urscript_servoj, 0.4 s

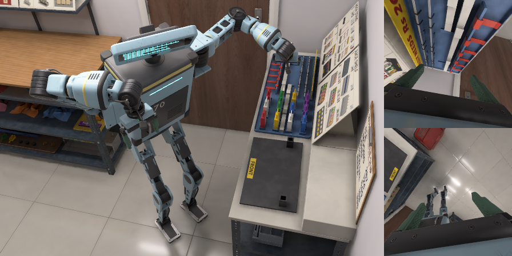R joints 6 141 37 114 142 -83 44, 352 -250 434, 0 0 -100, 0 -100 0, 110. L joints 98 111 -97 105 56 -94 -57, 162 743 159, -36 51 -78, -81 -59 -2, 110. Torso joints 474. Base. Camera 1312 -636 1448, -60 38 -70, 61 79 -10
servoj([0.1024, 2.4551, 0.6487, 1.9886, 2.4717, -1.4570, 0.7593]) # right
rq_move(0) # right
servoj([1.7185, 1.9408, -1.6899, 1.8264, 0.9800, -1.6439, -0.9918]) # left
rq_move(0) # left
set_torso([0.474])
set_base([0.000, 0.000, 0.0000])

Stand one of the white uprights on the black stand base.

servoj([1.6864, 1.9549, -1.7513, 1.7141, 0.9712, -1.4957, -1.0468]) # left
rq_move(112) # left
set_base([0.000, 0.000, -0.0001])
